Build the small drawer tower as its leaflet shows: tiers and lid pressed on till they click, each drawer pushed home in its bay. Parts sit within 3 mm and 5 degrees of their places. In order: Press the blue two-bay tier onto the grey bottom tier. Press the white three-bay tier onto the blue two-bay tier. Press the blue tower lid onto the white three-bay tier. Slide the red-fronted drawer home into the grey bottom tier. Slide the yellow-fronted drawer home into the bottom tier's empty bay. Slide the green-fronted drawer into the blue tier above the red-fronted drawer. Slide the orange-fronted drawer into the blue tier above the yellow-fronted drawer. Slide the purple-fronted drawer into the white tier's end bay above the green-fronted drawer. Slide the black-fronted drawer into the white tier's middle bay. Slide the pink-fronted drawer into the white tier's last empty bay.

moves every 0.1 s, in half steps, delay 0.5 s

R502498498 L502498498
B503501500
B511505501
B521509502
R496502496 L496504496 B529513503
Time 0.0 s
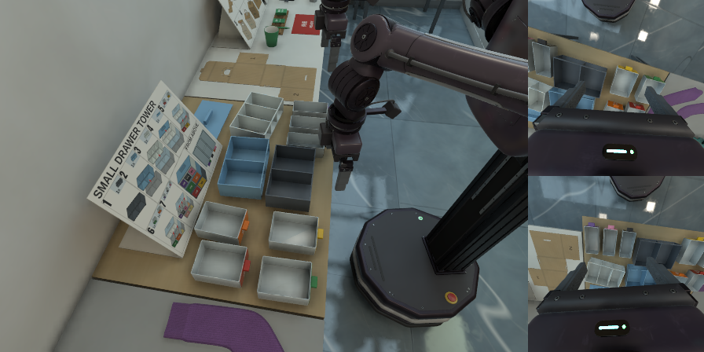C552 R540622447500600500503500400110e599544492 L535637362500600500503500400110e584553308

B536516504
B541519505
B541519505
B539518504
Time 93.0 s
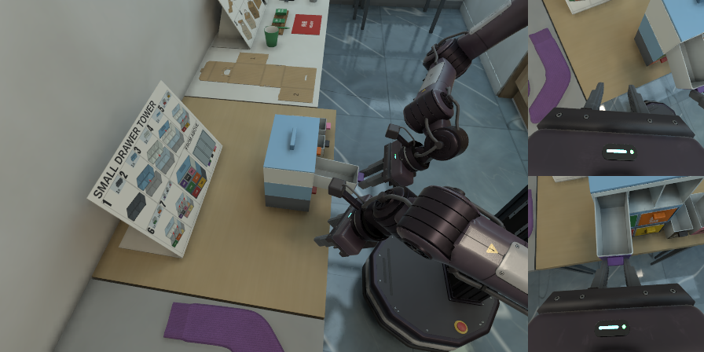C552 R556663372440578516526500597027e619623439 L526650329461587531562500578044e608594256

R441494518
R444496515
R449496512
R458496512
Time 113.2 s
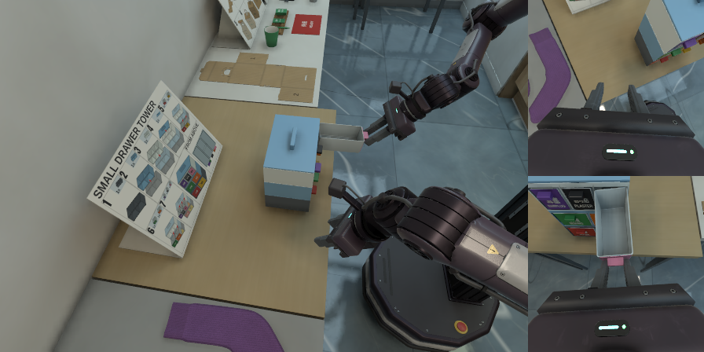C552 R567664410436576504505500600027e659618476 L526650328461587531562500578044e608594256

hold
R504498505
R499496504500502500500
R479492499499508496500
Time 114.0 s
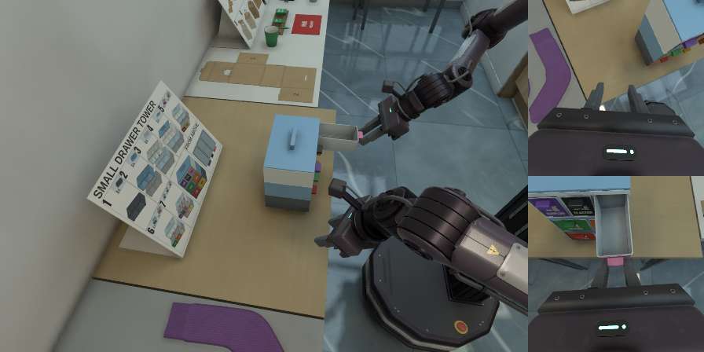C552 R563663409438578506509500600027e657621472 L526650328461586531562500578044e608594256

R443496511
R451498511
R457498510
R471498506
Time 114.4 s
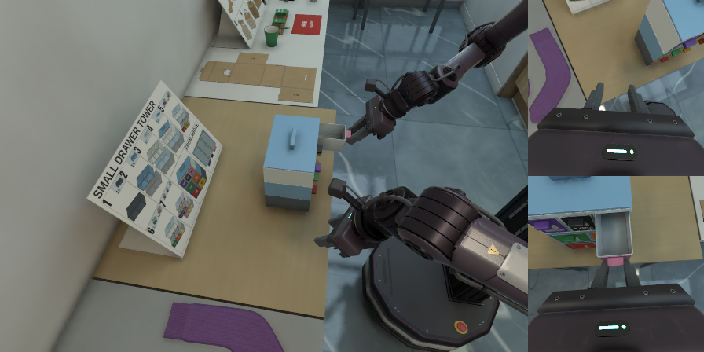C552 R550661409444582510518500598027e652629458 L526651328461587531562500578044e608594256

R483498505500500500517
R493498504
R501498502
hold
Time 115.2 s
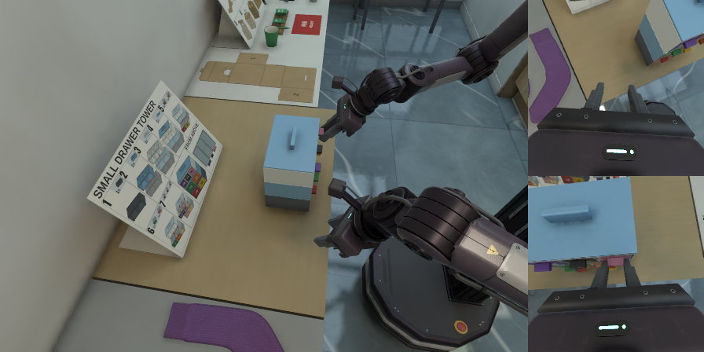C552 R535661411444582510518500598034e645632449 L526650328461586531562500578044e608594256

hold
hold
R503498503
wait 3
R519496503
R538490508
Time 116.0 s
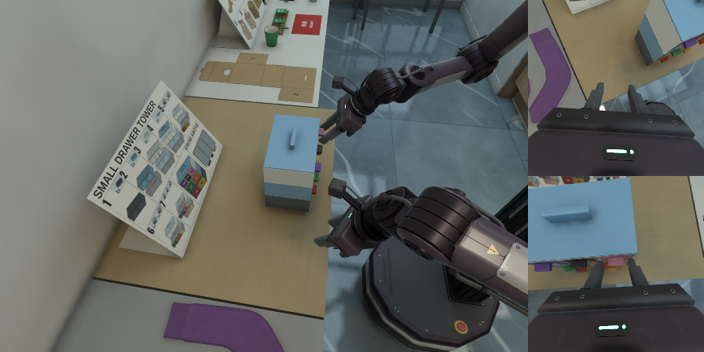C552 R536661411444582510518500598044e645632449 L526650328461587531562500578044e608593256

R549488534
R551490565
R551492581
R549492588
R542492580e568508461
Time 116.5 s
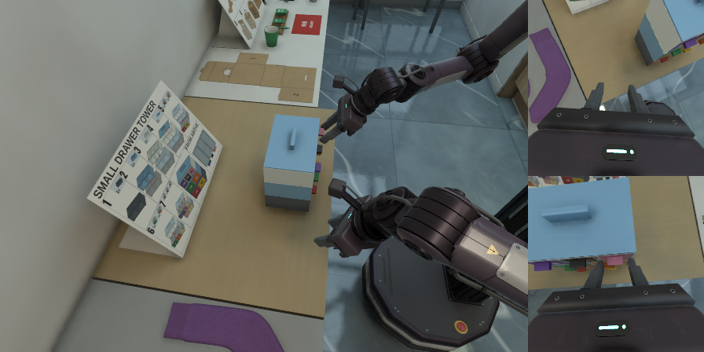C552 R538660412444582510518500598044e648632451 L526651328461587531562500578044e608593256

R536494565e548504462
R525496547e528504472
R516496529e512502482
R508498514e502502493
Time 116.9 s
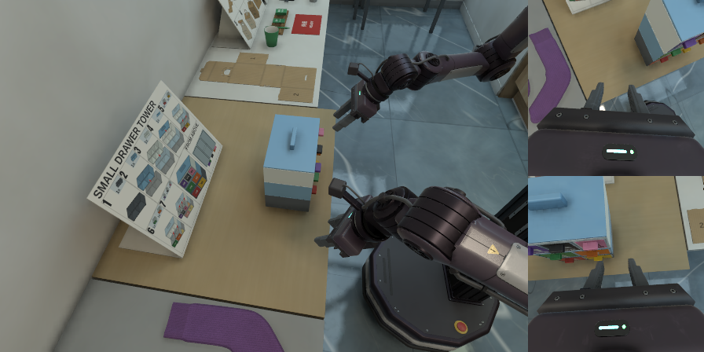C552 R548658424444582510518500598044e661633451 L526650329461586531562500578044e608593256

hold
hold
hold
hold
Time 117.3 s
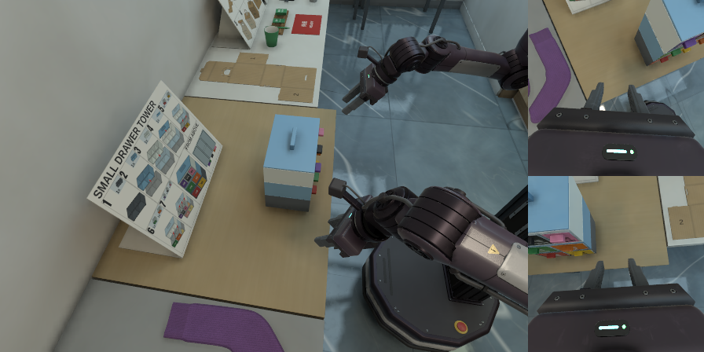C552 R556657439444582510518500598044e674634442 L526650328461586531562500578044e608593256

hold
hold
hold
hold
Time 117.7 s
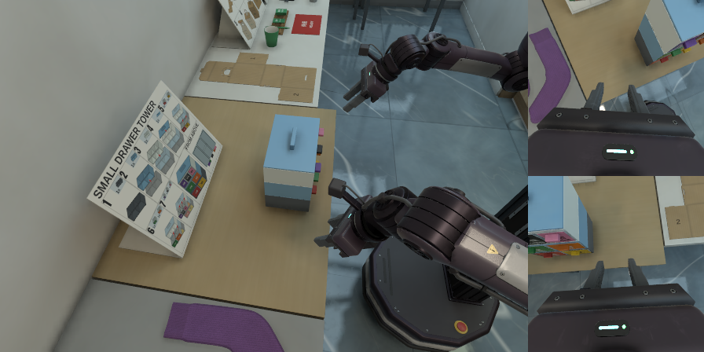C552 R556657440444582510518500598044e674634442 L526650329461587531562500578044e608594256

hold
hold
hold
hold
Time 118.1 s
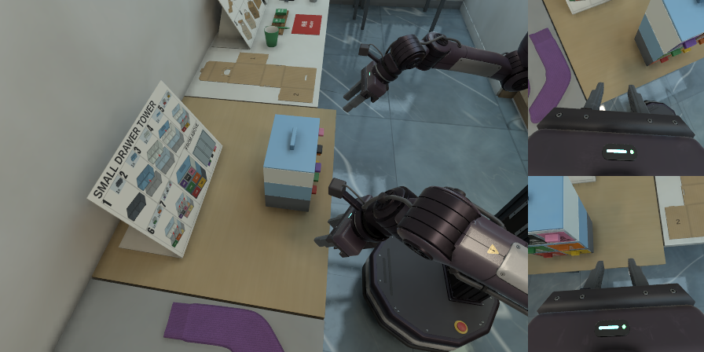C552 R556657440444582510518500598044e674634442 L526650329461586531562500578044e608593256

hold
hold
hold
hold
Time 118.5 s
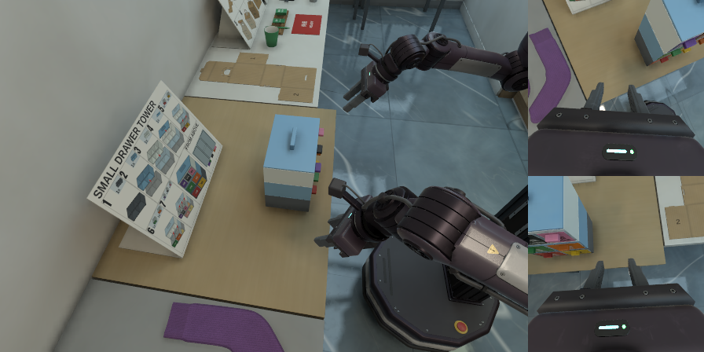C552 R556657439444582510518500598044e674634442 L526650329461587531562500578044e608593256

done
